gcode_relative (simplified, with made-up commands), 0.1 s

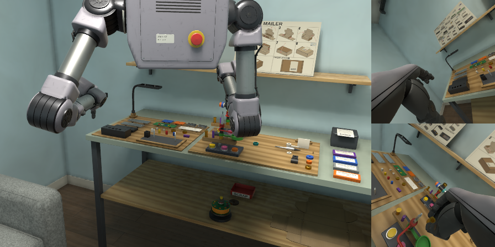R 388 -286 1004, 2 7 -100, 98 -18 0, 11, tips 15 33 124, 21 58 125, 5 58 125, -12 43 56, -28 40 51. L 339 310 1030, 50 1 -86, -86 0 -50, 96, tips 15 12 123, 26 -105 124, 5 -106 125, -16 -106 122, -40 -102 103. Base. Camera -1011 89 1377, 95 -12 -30, -12 -99 2

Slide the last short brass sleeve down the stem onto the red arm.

T1 G91 G1 X8.0 Y5.6 Z-1.9 A0.0 B0.0 C0.0 S0.0
